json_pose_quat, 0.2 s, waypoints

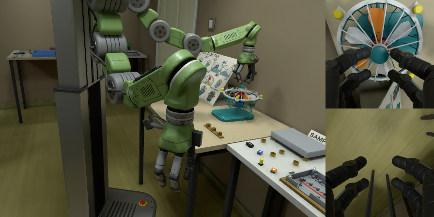R 351 -520 155, 0 0 -100, 34 94 0, 35, tips 19 -26 146, 18 25 147, -18 25 147, -18 -25 146. L 635 331 205, 0 0 -100, -93 -36 0, 27, tips 18 22 147, 18 -21 147, -18 -21 147, -18 21 147. Base. Camera 373 -1008 516, -11 93 -36, 99 14 5
{"right": {"position": [0.351, -0.520, 0.155], "rotation": [0.002, 0.175, 0.985, 0.002], "gripper": 0.035, "thumb": [0.019, -0.026, 0.146], "index": [0.018, 0.025, 0.147], "middle": [-0.018, 0.025, 0.147], "ring": [-0.018, -0.025, 0.146]}, "left": {"position": [0.635, 0.331, 0.205], "rotation": [0.001, -0.825, 0.565, -0.001], "gripper": 0.027, "thumb": [0.018, 0.022, 0.147], "index": [0.018, -0.021, 0.147], "middle": [-0.018, -0.021, 0.147], "ring": [-0.018, 0.021, 0.147]}, "base": [0.000, 0.000, 0.000]}

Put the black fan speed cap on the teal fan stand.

{"right": {"position": [0.352, -0.519, 0.154], "index": [0.018, 0.026, 0.147], "middle": [-0.018, 0.026, 0.147]}, "left": {"position": [0.635, 0.331, 0.206], "rotation": [0.000, -0.825, 0.565, 0.000], "gripper": 0.024, "thumb": [0.018, 0.020, 0.147], "index": [0.018, -0.020, 0.146], "middle": [-0.018, -0.020, 0.146], "ring": [-0.018, 0.020, 0.146]}}
